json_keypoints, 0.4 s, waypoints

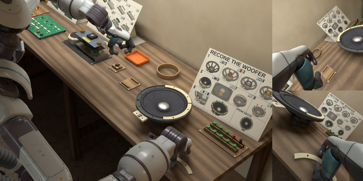R 744 -348 2, -1 0 -100, 82 57 -1, 16, tips 24 33 133, 26 84 135, 9 54 93. L 650 236 208, 0 0 -100, -100 -3 0, 15, tips 24 -33 133, 26 -84 135, 8 -54 93. Base. Camera 215 -1285 1172, 26 75 -60, 95 -30 3
{"right": {"points": [744.7, -347.5, 122.5, 729.2, -357.7, 2.6, 758.6, -337.4, 2.4], "thumb": [24.0, 32.9, 133.2], "index": [25.6, 83.9, 135.3], "middle": [8.8, 54.3, 92.5]}, "left": {"points": [650.4, 236.2, 328.1, 632.4, 235.7, 208.1, 667.8, 236.8, 208.0], "thumb": [24.1, -33.1, 133.1], "index": [25.8, -83.6, 135.5], "middle": [8.3, -54.4, 92.6]}, "base": [0.0, 0.0, 0.000]}

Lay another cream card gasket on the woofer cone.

{"right": {"points": [745.1, -347.3, 120.0, 729.6, -357.4, 0.1, 759.3, -337.3, -0.1], "thumb": [24.1, 32.7, 132.7], "index": [25.8, 84.3, 134.6], "middle": [8.8, 54.3, 92.6]}, "left": {"points": [650.1, 235.9, 328.2, 631.6, 235.3, 208.2, 668.1, 236.4, 208.1], "thumb": [24.0, -33.1, 133.0], "index": [25.2, -83.4, 135.1], "middle": [8.2, -54.5, 93.2]}, "base": [0.1, -0.1, 0.000]}
